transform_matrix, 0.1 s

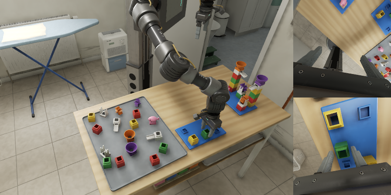R 557 -375 64, 0 0 -100, -85 52 0, 50. L 317 -11 412, 0 0 -100, 0 -100 0, 110. Base. Camera 656 -1144 953, -39 62 -68, 85 53 1
right matrix: -0.521 -0.854 0.005 0.557 -0.854 0.521 0.000 -0.375 -0.002 -0.004 -1.000 0.064; gripper: 0.050
left matrix: 1.000 0.001 -0.001 0.317 0.001 -1.000 0.000 -0.011 -0.001 0.000 -1.000 0.412; gripper: 0.110
base: 0.000 0.000 0.000

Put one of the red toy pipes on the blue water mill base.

right matrix: -0.520 -0.854 0.003 0.538 -0.854 0.520 0.002 -0.397 -0.003 -0.001 -1.000 0.089
left matrix: 1.000 0.001 0.000 0.317 0.001 -1.000 0.001 -0.012 0.000 -0.001 -1.000 0.412
